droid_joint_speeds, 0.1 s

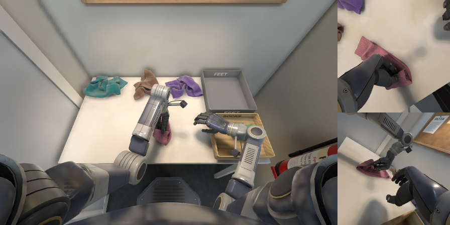R joints 49 -2 -17 89 71 -90 -93, 407 -160 883, 29 50 -82, 42 70 57, 45, tips 15 16 124, 21 77 125, 4 77 125, -12 77 121, -28 79 109. L joints -34 30 15 67 -6 -104 11, 404 27 841, -69 11 -71, -70 12 70, 4, tips 13 -35 125, 21 -54 126, 4 -54 126, -13 -48 122, -28 -49 109. Torso joints 662. Base. Head 0 58. Camera 102 -1 1508, 53 0 -85, 0 -100 0

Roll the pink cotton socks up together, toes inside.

[0.00, 0.00, 0.00, 0.00, 0.00, 0.00, 0.00, 0.53, 0.000, 0.000, 0.000, 0.000, 0.000, 0.000, 0.000, 0.000, 0.000, 0.000, 0.000, 0.000, 0.000, 0.000, 0.000, 0.02, 0.03, 0.02, -0.09, -0.02, 0.12, 0.10, 1.00, 0.000, 0.000, 0.000, 0.000, 0.000, 0.000, 0.000, 0.000, 0.000, 0.000, 0.000, 0.000, 0.000, 0.000, 0.000, 0.000, 0.000, 0.000, 0.00, 0.00, 0.00]
